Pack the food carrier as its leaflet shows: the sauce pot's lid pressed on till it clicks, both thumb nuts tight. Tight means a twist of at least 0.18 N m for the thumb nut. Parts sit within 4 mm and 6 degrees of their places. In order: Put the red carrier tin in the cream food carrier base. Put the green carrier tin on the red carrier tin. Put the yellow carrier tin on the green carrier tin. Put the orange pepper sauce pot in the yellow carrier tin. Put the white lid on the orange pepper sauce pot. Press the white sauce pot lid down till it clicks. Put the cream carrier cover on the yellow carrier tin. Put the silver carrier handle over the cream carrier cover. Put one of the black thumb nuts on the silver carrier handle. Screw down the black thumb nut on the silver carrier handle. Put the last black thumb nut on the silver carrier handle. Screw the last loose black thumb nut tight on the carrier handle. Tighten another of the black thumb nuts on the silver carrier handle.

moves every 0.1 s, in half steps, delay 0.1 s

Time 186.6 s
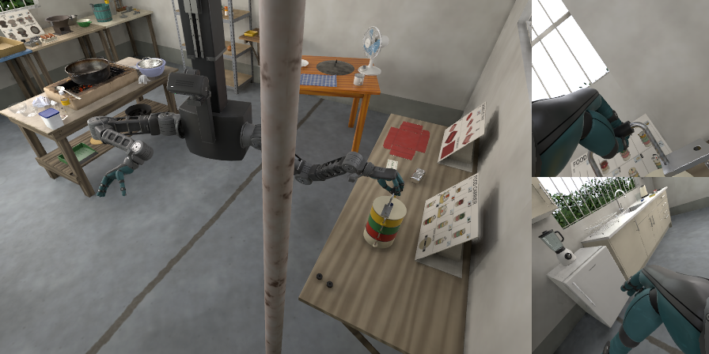C542 R329734484498556417401513511096t515488623i521606624m504606625r487607622e286710576 L629731483561572466437569534000t515460623i521449626m504451622r487454621e544772562

L506520504495498504500e493508504
L503518503497498503500e493508504
L503512501
L502506499
hold
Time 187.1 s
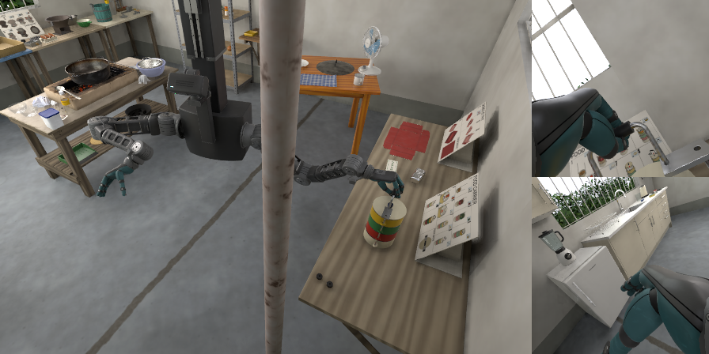C542 R329734484498556417401513511096t515488623i521606624m504606625r487607622e286710576 L630735483559573465434569531000t515460623i521449626m504451622r487454621e543774563

hold
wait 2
L499500498
L499502498500498500500t504480492i498518492r501501500
L500506500
L500510500
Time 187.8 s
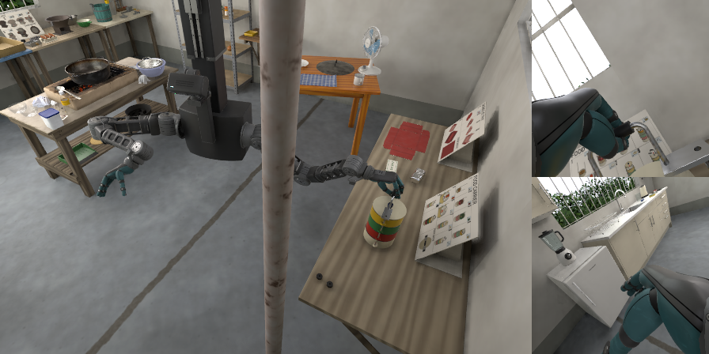C542 R329734484498556417401513511096t515488623i521606624m504606625r487607622e286710576 L630736483559573465434569531000t515460623i522449626m504451622r488453621e542774562

L500510500
L500510500
L501512502
L501498502r500503498
hold
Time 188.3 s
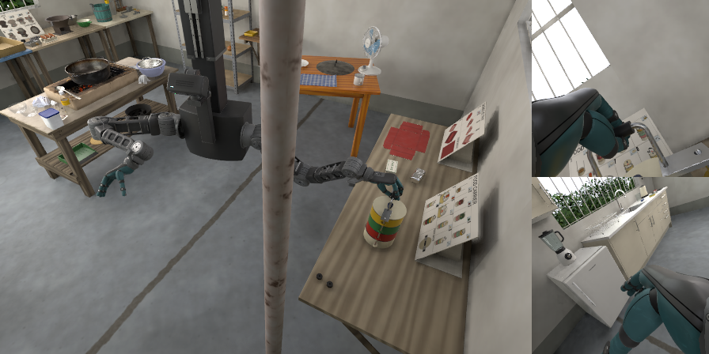C542 R329734484498556417401513511096t515488623i521606624m504606625r487607622e286710576 L630737483559573465434569531000t516459623i522449626m504451622r488454621e541775562

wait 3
L500498500
hold
L498498501
hold
L498500501
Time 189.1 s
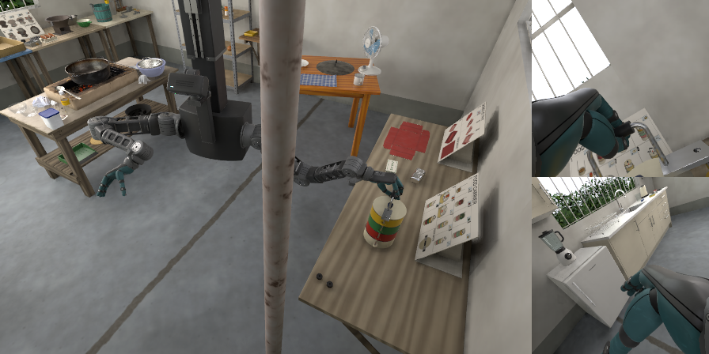C542 R329734484498556417401513511096t515488623i521606624m504606625r487607622e286710576 L630737483559573465434569531000t516459623i522449626m504452622r488454621e542775562

hold
L500504500i497519491r500501500
L500506500
L500508500
L500510500r501503499
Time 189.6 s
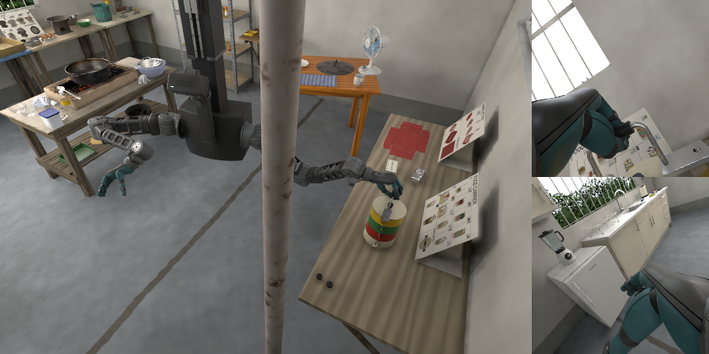C542 R329734484498556417401513511096t515488623i521606624m504606625r487607622e286710576 L630738483559573465434569531000t515459623i521450625m504452622r487453621e541775563

L500512500
L500510500
L500508500
L500508500
L500508500
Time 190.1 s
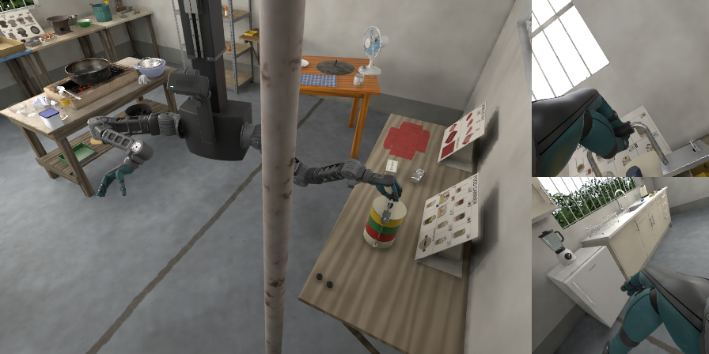C542 R329734484498556417401513511096t515488623i521606624m504606625r487607622e286710576 L630741483559573465434569531000t515460623i521450625m504452622r488454621e540777563

L500506500
L500504500
hold
hold
L500502500t503484494i498516493
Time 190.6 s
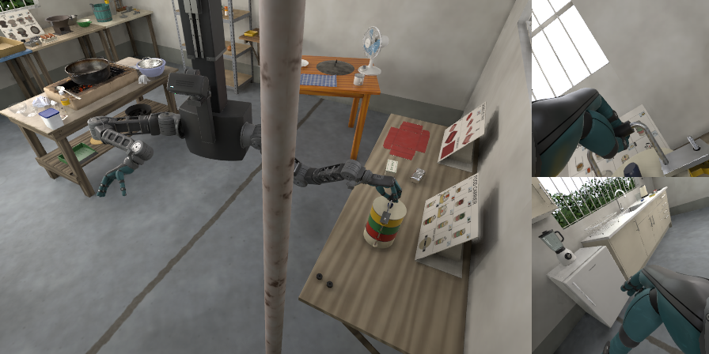C542 R329734484498556417401513511096t515488623i521606624m504606625r487607622e286710576 L630741483559573465434569531000t516459623i521450625m504452622r488454621e539777563

Lt501493498i499507498r500501499
L500504500t500501500i499499500m500499500r500499500
L498500501t500503500i499498500m500497500r500497500
L489488506t500504500i500497500m500495501r500495500
L479470513t500515501i500483500m500485502r500483500
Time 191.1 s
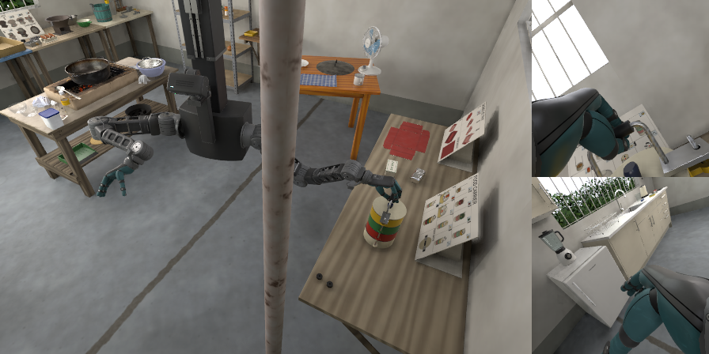C542 R329734484498556417401513511096t515488623i521606624m504606625r487607622e286710576 L628740484559573465434569531004t516465624i521445626m504447623r488449621e539777563

L470458518t499527500i500475499m500480502r499473501
L466450519t500527499i500480499m500483501r500478500
L466442518t500515499m500487501r500487500e516486503
L470438516t500499500i500498500m500492501
L477446514t500493501r500498500
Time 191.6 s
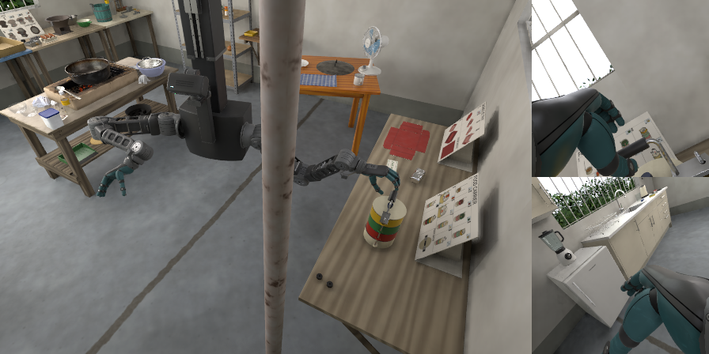C542 R329734484498556417401513511096t515488623i521606624m504606625r487607622e286710576 L620726489560572465434569531051t515489624i521423625m504424625r487423622e542775564

L484458509t500493501
L490478503
L498494501
L500500500
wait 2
Lt500503500i499496501m500504498r500501500
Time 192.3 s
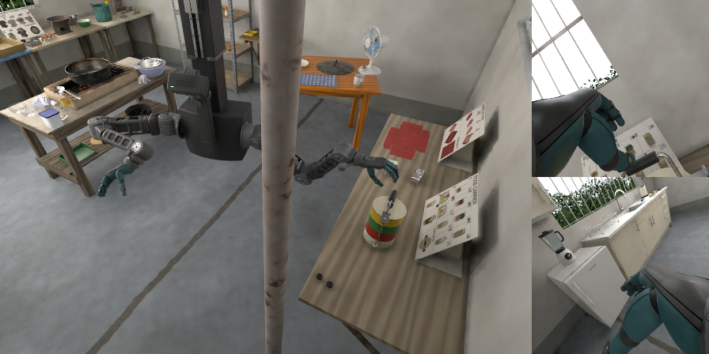C542 R329734484498556417401513511096t515488623i521606624m504606625r487607622e286710576 L618721489559573465434569531046t515484625i521423625m504423625r487423622e544773563

Lt499512501i497486501m500520487r500512496
Lt500521500i496479500m501528472r502533476
Lt500524498i495479497m502526459r503535456
Li497486497m502512466r504520455
Lm501502483r501505475
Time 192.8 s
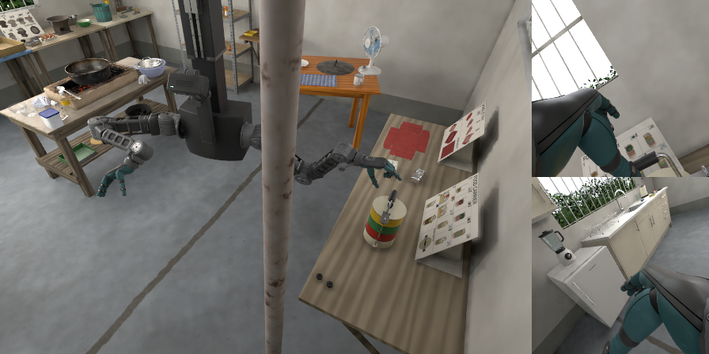C542 R329734484498556417401513511096t515488623i521606624m504606625r487607622e286710576 L618721489559573465434569531070t515510623i516395624m506456579r490461573e544773563

Lt500503499m500500492r500501492
Lr500499495
Lm500501498
hold
L493506492503504501500t500483502i499518502
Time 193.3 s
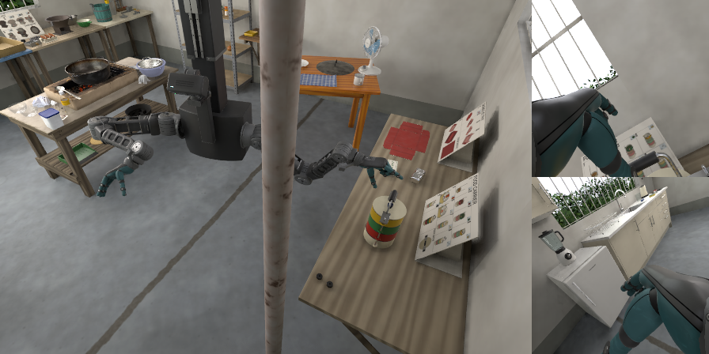C542 R329734484498556417401513511096t515488623i521606624m504606625r487607622e286710576 L618721489559573465434569531072t515512623i516394624m506456574r490460566e544773563

L482518477507512502500
L468530460512520504500t500485501i500514501
L455540447515524506500t500490500i500511500e504496511
L451546440517528507500t500488500i500511500
L448550437520530508500t500488500i500510500
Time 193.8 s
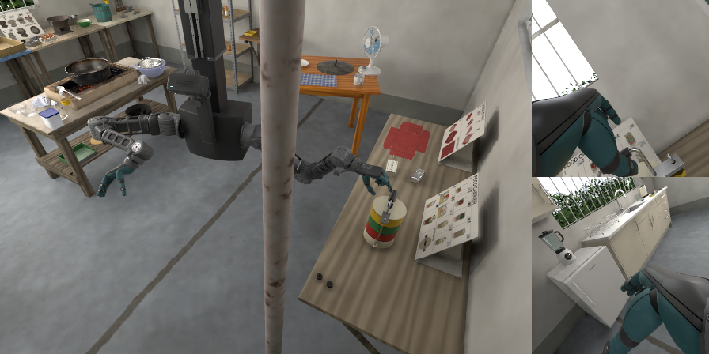C542 R329734484498556417401513511096t515488623i521606624m504606625r487607622e286710576 L609730478550579464439562549037t515489625i515419626m506456575r490460566e544772564

L448550437520532508500t500495499i500504499m500500499
L448548437520530508500t501482497i502518497m500500497r500500498
L450550438518530509500t500498500i500502500m500501500r499500500
L450554438517530507500t501489498i501512498m500501500r500500499
L451556440517530507500t500506501i499493501m500500502r500500501
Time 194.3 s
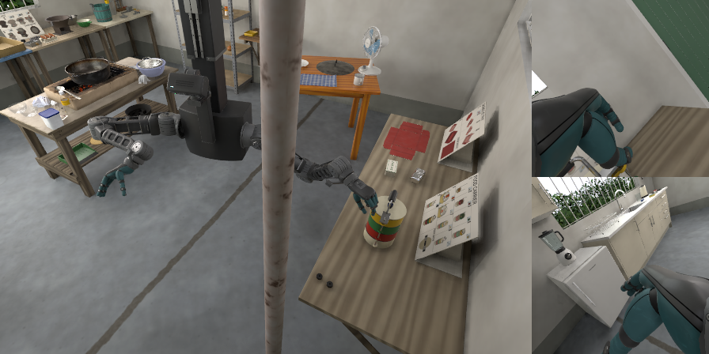C542 R329734484498556417401513511096t515488623i521606624m504606625r487607622e286710576 L595744462534588467452546575016t515476624i516432625m506457573r490460565e547770563

L453558442520530508500e518480490
L453558442520532508500
L456560443518530509500
L456562443518530509500
L457564445517530507500
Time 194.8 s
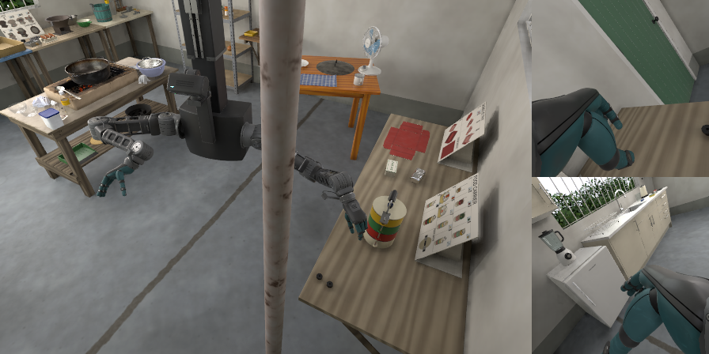C542 R329734484498556417401513511096t515488623i521606624m504606625r487607622e286711576 L582761447519595476473529592025t515481624i515426625m506457575r490460566e551764558

L457564447517530507500
L457566447518530509500
L459568446520530508500
L459568444517530507500
L459566444517530507500
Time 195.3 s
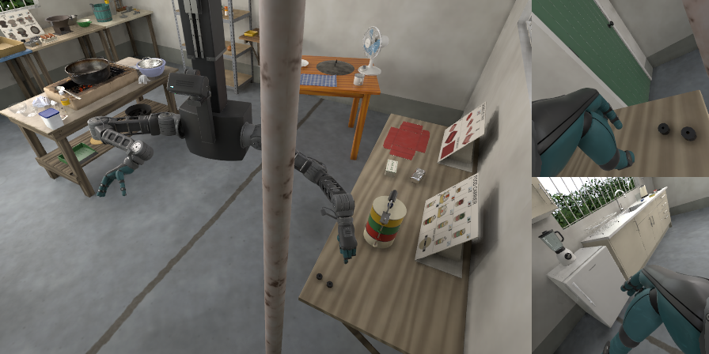C542 R329734484498556417401513511096t515488623i521606624m504606625r487607622e286711576 L569779432507599489499511599025t515481624i515426625m506457575r490460566e554757547

L460568448518528509500
L466558454515524508500
L474544464510520505500
L482528478507512502500
L491516490504506501500
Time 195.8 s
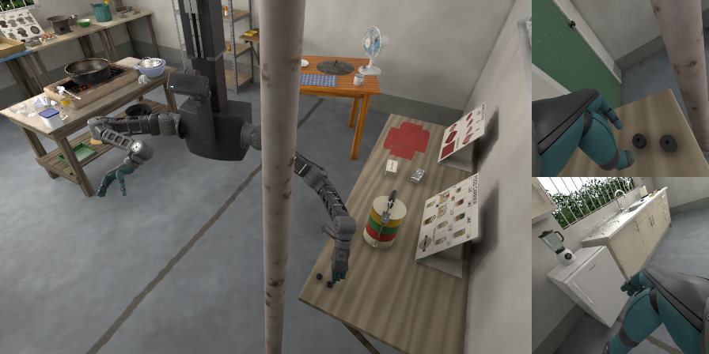C542 R329734484498556417401513511096t515488623i521606624m504606625r487607622e286711576 L561793422501600501519499598025t515481624i515426625m506457575r490460566e551753532

L497506497
hold
hold
L494516500498502501500
L487532500498504501500
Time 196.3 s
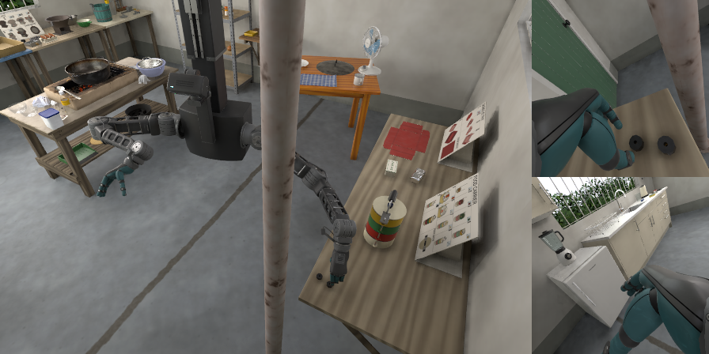C542 R329734484498556417401513511096t515488623i521606624m504606625r487607622e286711576 L559796422500600501521499598025t515481624i515426625m506457575r490460566e551753532

L488538502
L496534499500502500500
L499530498
L500522500
L501512502
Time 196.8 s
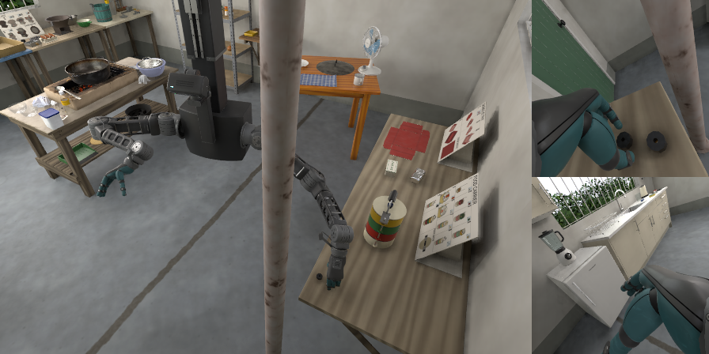C542 R329734484498556417401513511096t515488623i521606624m504606625r487607622e286711576 L558803422500600501523499597025t515481624i515426625m506457575r490460566e549757532

hold
hold
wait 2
Lt500494500i500505500
hold
Lt500495500i500505500
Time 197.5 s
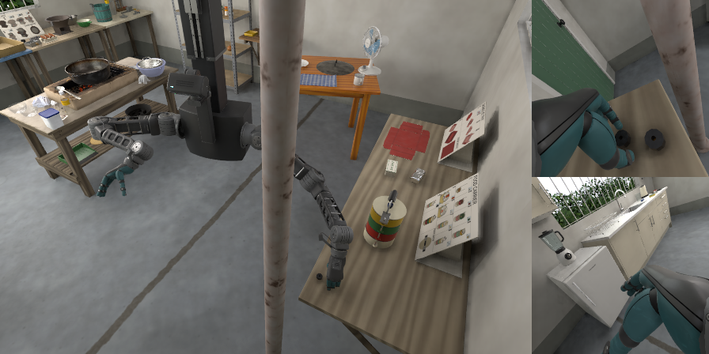C542 R329734484498556417401513511096t515488623i521606624m504606625r487607622e286711576 L558804422500600501523499597019t515477624i515429625m506457574r490460566e548757532

Lt500496500i500505500
Lt500496500i500505500
Lt500496500i500505500
Lt499496500i500505500
Lt500498499i500504499
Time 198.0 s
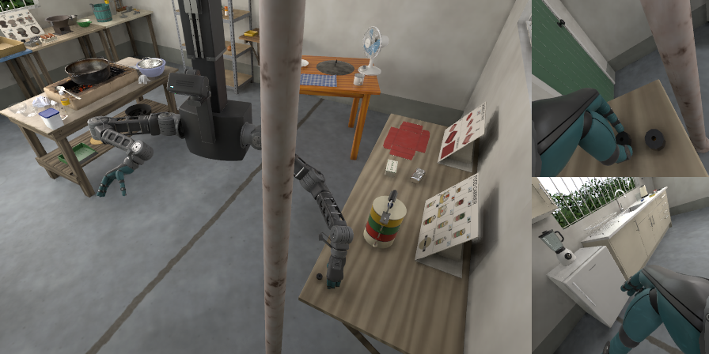C542 R329734484498556417401513511096t515488623i521606624m504606625r487607622e286711576 L558804422500600501523499597012t515472625i515434626m506457574r490460566e548757532

Lt500493498i501507498m500500497r500500498
Lt501491497i501508497r500500497
Lt501490498i501509498m500500497r500500497
Lm500500497r500500497
Lm500500497r500500497
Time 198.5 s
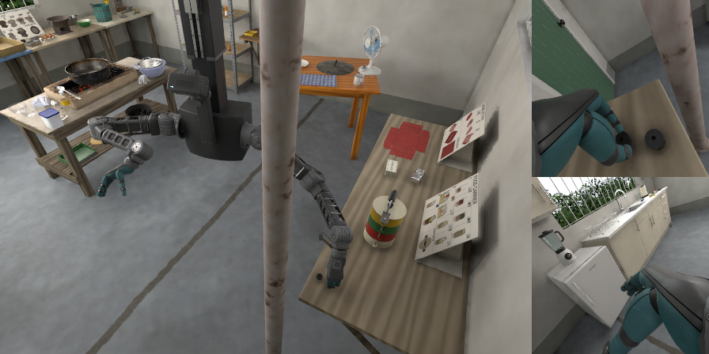C542 R329734484498556417401513511096t515488623i521606624m504606625r487607622e286711576 L558804422500600501523499597011t515471624i515435626m506456570r490460562e548757532

Lm500500497r500500497
hold
L500496500m500500497r500499497
L500472500
L503444501500498500500m500500497r500499498
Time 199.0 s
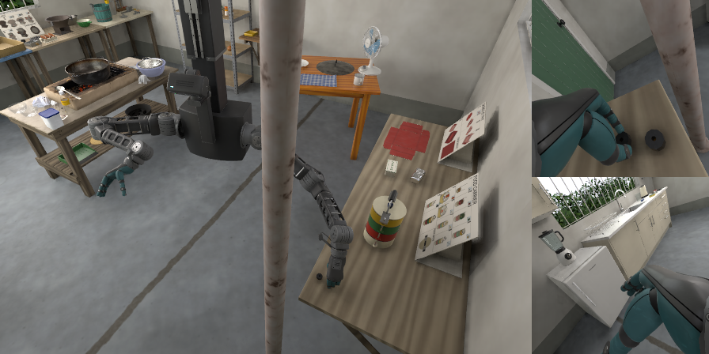C542 R329734484498556417401513511096t515488623i521606624m504606625r487607622e286711576 L558800422500600501522499597011t515471624i515435626m506456566r490459558e549756532

L519420513500492500500
L536410526500486500500m500499498r500499499
L550410538500482500500
L559418544501478502500
L561420545501476502500
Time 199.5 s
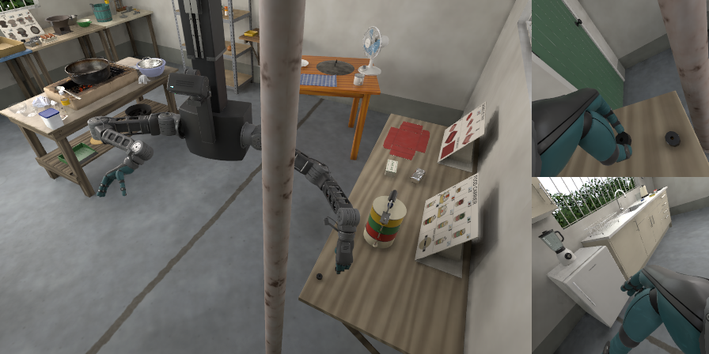C542 R329734484498556417401513511096t515488623i521606624m504606625r487607622e286711576 L569779429500600501509499600011t515471624i515435626m507455564r490458556e556748538

L562420547502476499500
L564422546502476499500
L564426548502476499500
L567428550500476500500
L569430551500476500500
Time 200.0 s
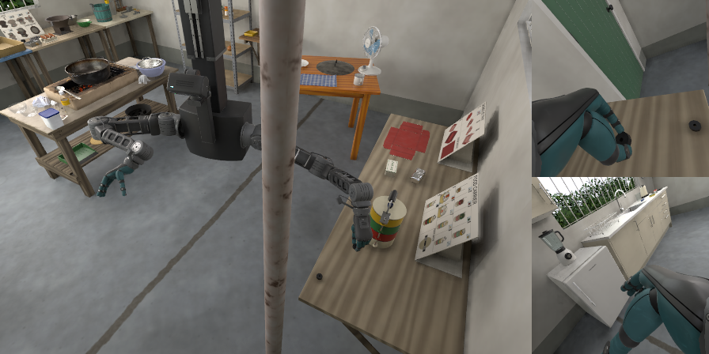C542 R329734484498556417401513511096t515488623i521606624m504606625r487607622e286711576 L586759442500600501486499599011t515471624i515435626m507455564r490458556e559745544

L572432552502476499500
L574434554502476499500
L575438555501476497500
L578444557501476497500
L575452555502478499500
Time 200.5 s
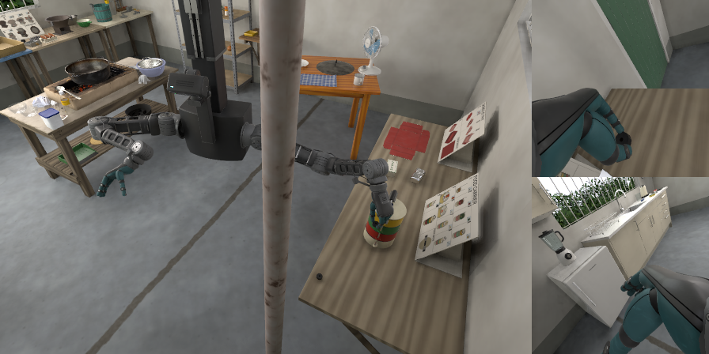C542 R329734484498556417401513511096t515488623i521606624m504606625r487607622e286711576 L606742457500600501464499593011t515471624i515435626m507455564r490458556e561740544

L569464551500478500500
L544498532
L518530511501494497500e498514513
L503532501
L498516501
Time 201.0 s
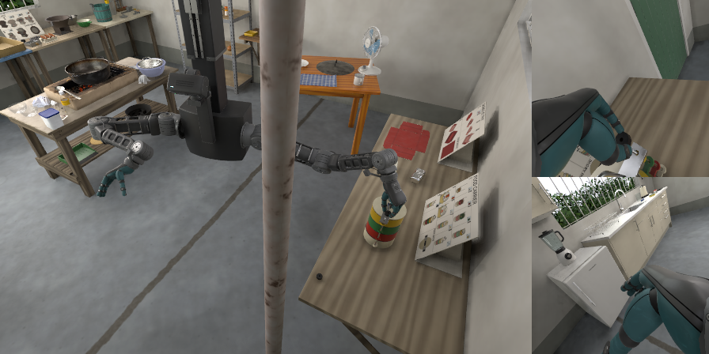C542 R328734484498556417401513511096t515488623i521606624m504606625r487607622e286710576 L616742464500600502454499589011t515471624i515435626m507455564r490458556e562740546

L500504500
hold
hold
hold
L499508504
L501514510
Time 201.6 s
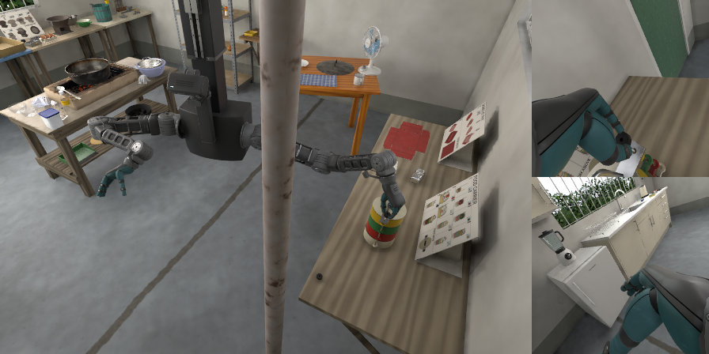C542 R329734484498556417401513511096t515488623i521606624m504606625r487607622e286710576 L616743464500600502454499589011t515471624i515435626m507455564r490458556e561741546

L501512510
L499506504
hold
hold
hold
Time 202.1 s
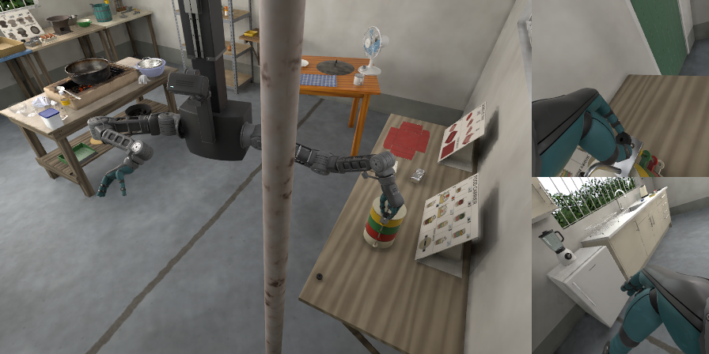C542 R329734484498556417401513511096t515488623i521606624m504606625r487607622e286710576 L616745466500600502454499589011t515471624i515435626m507455564r490458556e561743547

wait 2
L501500497
L502504499
L500508500
L500512500
L500512500
L500510500
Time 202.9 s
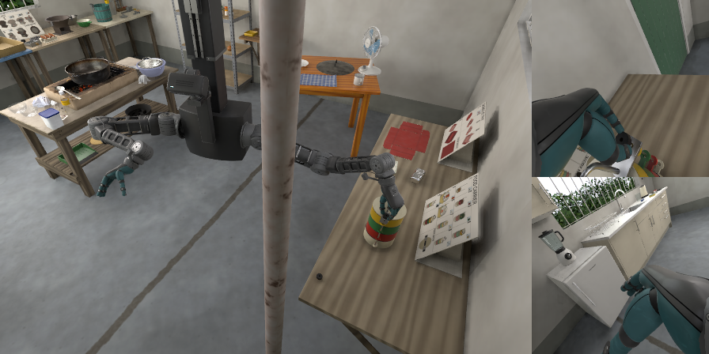C542 R329734484498556417401513511096t515488623i521606624m504606625r487607622e286710576 L616747465500600502454499589011t515471624i515435626m507455564r490458556e561744547

L500510500
L500510500
L500510500
L500510500
L500510500
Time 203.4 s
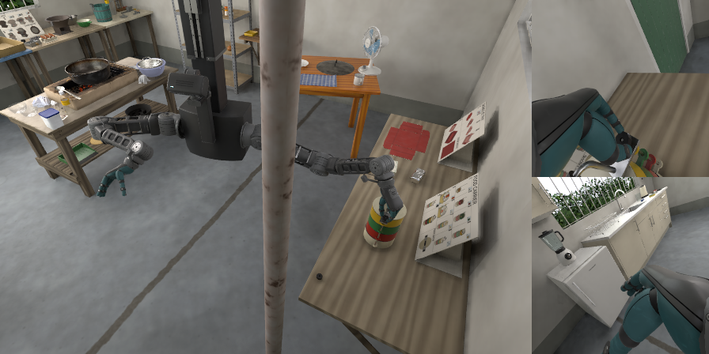C542 R329734484498556417401513511096t515488623i521606624m504606625r487607622e286710576 L616749465501600502455499589011t515471624i515435626m507455564r490458556e560745548

L500500500
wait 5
Lt500492498i501508498m500500501r500500501
Lt500502500i500498500m500500502
L501500502t500505500i500495500m500500503r500501502
Lr500501502
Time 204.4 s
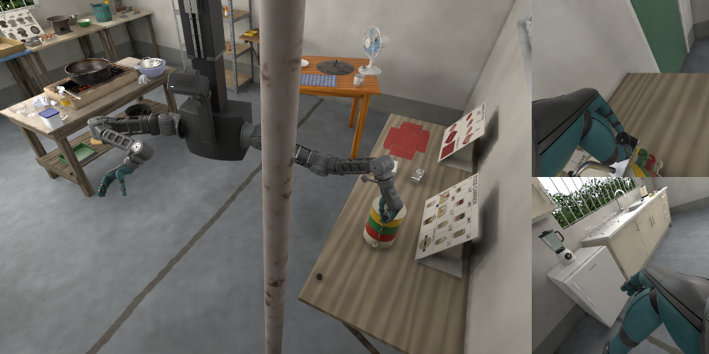C542 R329734484498556417401513511096t515488623i521606624m504606625r487607622e286710576 L616749465500600502454499589014t515474624i515433626m507455565r490458558e560745548

Lm500500502r500501503
Lm500500502
hold
Lt500497500i500504500m500500502r500500501
Lt501491499i501509499r500500501
